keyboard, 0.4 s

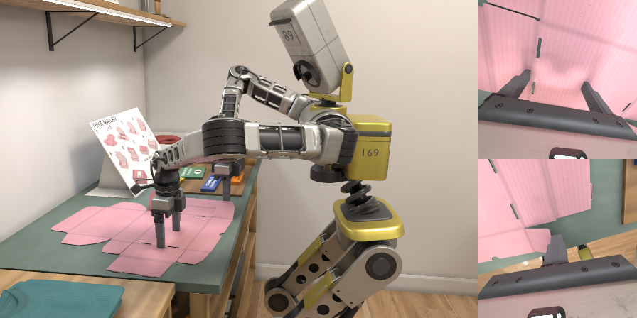R -36 452 1265, 0 100 1, 25 -1 97, 0. L -187 484 1047, 0 100 0, 22 0 98, 100. Base. Camera 499, 0 25 97, 100 -1 0

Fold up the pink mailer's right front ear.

R> a8 r19 s34
